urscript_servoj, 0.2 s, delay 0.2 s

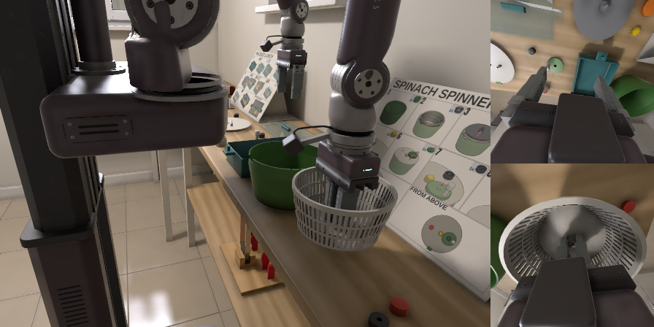R joints 15 21 45 115 1 -2 -16, 299 -251 80, 1 0 -100, 0 -100 0, 16. L joints 11 25 20 101 0 33 -11, 440 260 192, 0 0 -100, 0 -100 0, 94. Torso joints 831. Base. Camera 9 -627 364, 29 87 -39, 95 -31 2
servoj([0.2547, 0.3604, 0.7923, 2.0153, 0.0202, -0.0368, -0.2749]) # right
rq_move(211) # right
servoj([0.1907, 0.4447, 0.3538, 1.7619, 0.0070, 0.5768, -0.1970]) # left
rq_move(0) # left
set_torso([0.831])
set_base([0.000, 0.000, 0.0000])

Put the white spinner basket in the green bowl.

servoj([-0.0271, 0.1738, 0.6886, 2.1461, 0.0129, 0.1274, 0.0284]) # right
rq_move(255) # right
servoj([0.1904, 0.4379, 0.3515, 1.7623, 0.0072, 0.5843, -0.1968]) # left
set_torso([0.828])
set_base([0.000, 0.000, 0.0002])
